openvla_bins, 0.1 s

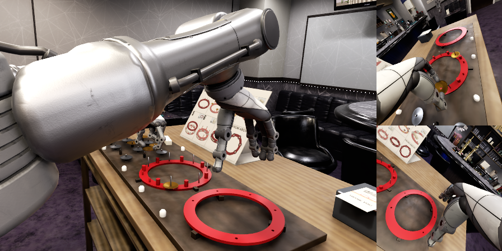R 97 62 539, -3 97 24, 80 -12 58, 104, tips 9 -10 133, 25 112 135, 7 113 135, -11 113 131. L -129 75 924, -10 99 12, -90 -14 41, 19, tips 16 -26 123, 18 -73 124, 7 -49 68, -11 -46 61. Camera 376, 3 -97 -24

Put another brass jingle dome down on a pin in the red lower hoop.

128 128 128 128 128 128 255 128 128 128 128 128 128 128 128 128 128 128 128 142 131 116 127 140 131 8 128 128 128 128 128 128 128 128 128 128 128 128
